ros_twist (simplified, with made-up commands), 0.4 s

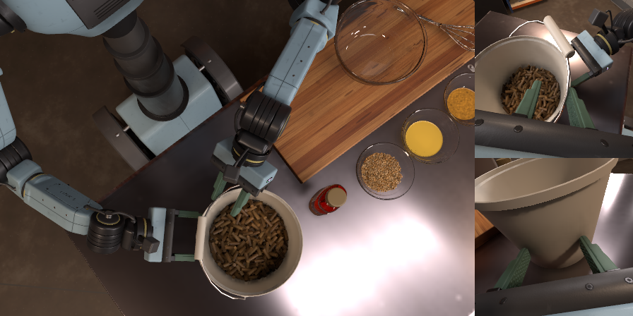R 525 -167 84, 63 66 -41, 72 -69 0, 78. L 509 -78 205, 27 -67 -69, -96 -18 -21, 40. Camera 564 -85 1047, -13 9 -99, 65 76 -1

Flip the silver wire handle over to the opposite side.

right_twist: {linear: {x: 0.000, y: 0.000, z: 0.000}, angular: {x: 0.00, y: 0.00, z: 0.00}}
right_gripper: {position: 0.077}
left_twist: {linear: {x: -0.024, y: -0.034, z: -0.073}, angular: {x: 0.66, y: -0.08, z: -0.24}}
left_gripper: {position: 0.040}
